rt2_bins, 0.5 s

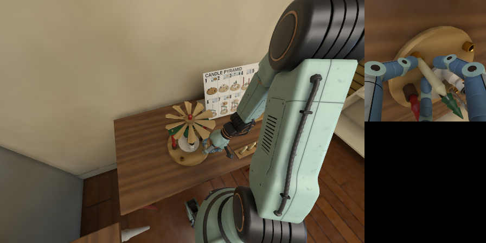R 268 -32 69, 6 44 -89, 49 77 42, 29, tips 0 -21 145, 18 11 146, -21 14 145. Base. Camera 41 186 725, 55 -19 -82, -33 -94 0

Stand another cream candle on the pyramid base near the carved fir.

0 120 93 143 121 136 121 191 128 129 129 129 128 129 132 126 129 128 128 128
